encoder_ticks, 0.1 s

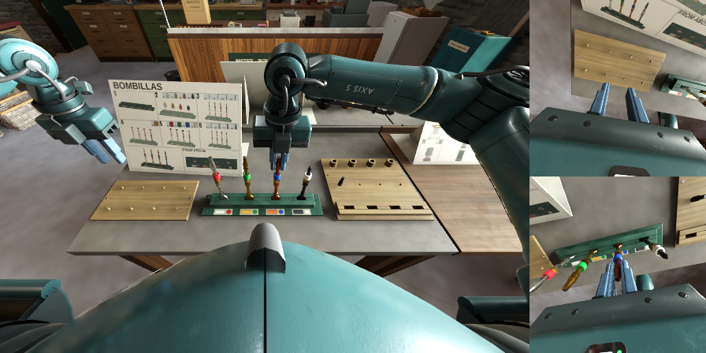R joints 92 22 -84 104 -87 96 -98, 406 -32 181, 1 0 -100, 0 -100 0, 12. L joints 108 73 -102 105 -83 94 -148, 420 378 190, 0 0 -100, 1 -100 0, 30. Torso joints 368. Base. Head 0 50. Camera 106 0 492, 64 0 -76, 0 -100 0
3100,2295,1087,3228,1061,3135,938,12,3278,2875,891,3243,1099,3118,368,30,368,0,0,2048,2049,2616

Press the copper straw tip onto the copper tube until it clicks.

3092,2296,1080,3227,1055,3130,935,0,3278,2873,892,3240,1100,3119,368,30,368,0,0,2048,2049,2616
